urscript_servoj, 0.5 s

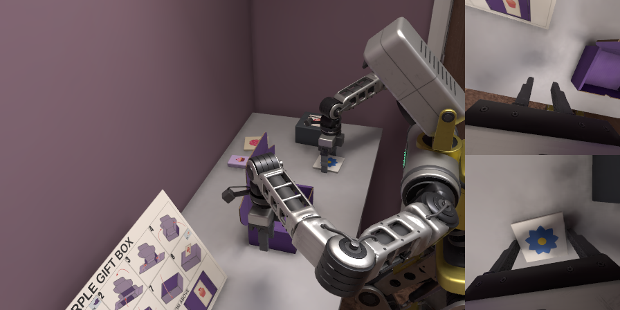R joints 107 73 -118 123 -92 77 -125, 350 -305 12, 0 0 -100, -11 -99 0, 95. L joints 120 61 -106 111 -73 95 -132, 397 274 161, 0 0 -100, 0 -100 0, 36. Torso joints 311. Base. Camera 132 1065 960, 33 -77 -55, -94 -34 -7
servoj([1.8651, 1.2789, -2.0657, 2.1445, -1.6136, 1.3495, -2.1847]) # right
rq_move(35) # right
servoj([2.0873, 1.0711, -1.8442, 1.9322, -1.2805, 1.6600, -2.3024]) # left
rq_move(172) # left
set_torso([0.311])
set_base([0.000, 0.000, 0.0000])

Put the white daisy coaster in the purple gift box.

servoj([2.0359, 1.2790, -2.0673, 2.1546, -1.4898, 1.4675, -2.1955]) # right
rq_move(58) # right
servoj([2.0927, 1.0695, -1.8410, 1.9281, -1.2748, 1.6667, -2.3037]) # left
set_torso([0.308])
set_base([0.000, 0.000, -0.0004])
